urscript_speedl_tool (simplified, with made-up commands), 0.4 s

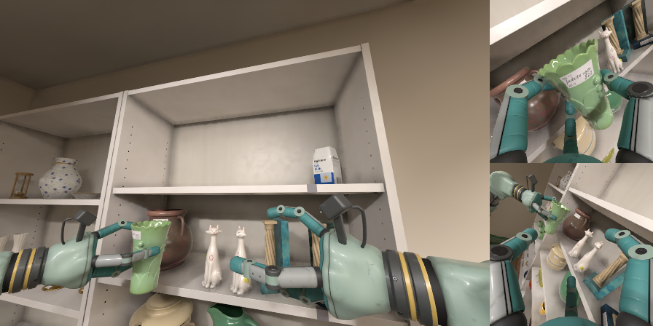R 34 85 287, -79 0 61, 61 0 79, 113, tips 0 -65 147, 56 32 147, -56 32 147. L -234 111 412, 67 0 74, 74 0 -67, 59, tips 0 54 146, 26 -20 145, -21 -15 144. Camera 227, 0 -21 98, 100 0 0

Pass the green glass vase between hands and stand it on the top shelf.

right: speedl(in_tool([-0.001, -0.005, 0.038, 0.00, 0.00, 0.00]), a=5)
right: rq_move(52)
right: set_thumb([0.000, 0.000, 0.000])
right: set_index([0.000, 0.000, 0.000])
right: set_middle([0.000, 0.000, 0.000])
left: speedl(in_tool([0.067, 0.181, 0.074, -0.34, -0.01, 0.00]), a=5)
left: rq_move(176)
left: set_thumb([0.000, 0.000, 0.000])
left: set_index([0.006, 0.002, 0.003])
left: set_middle([0.000, 0.000, 0.000])
